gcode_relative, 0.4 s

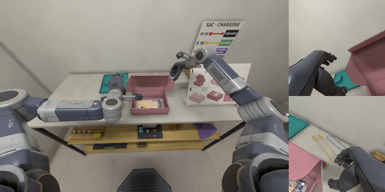R 651 -219 206, -2 27 -96, 100 7 -1, 46, tips 15 16 125, 21 77 125, 4 77 125, -12 78 121, -28 80 109. L 541 103 227, 66 -2 -75, -74 -17 -65, 83, tips 15 -7 124, 21 -105 124, 4 -106 126, -12 -102 121, -28 -85 109. Base. Camera 114 -3 592, 69 -3 -73, -4 -100 0

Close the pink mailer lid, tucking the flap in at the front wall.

T1 G91 G1 X0.3 Y0.1 Z-0.1
T2 G91 G1 X72.5 Y17.1 Z25.4 A-9.7 B22.6 C-10.6 S66.1
T2 M100 (thumb) -0.1 -4.2 -0.2
T2 M100 (index) 0.0 14.0 1.3
T2 M100 (middle) 0.0 12.6 -0.1
T2 M100 (ring) -0.1 12.5 0.1
T2 M100 (little) 0.2 4.8 0.1
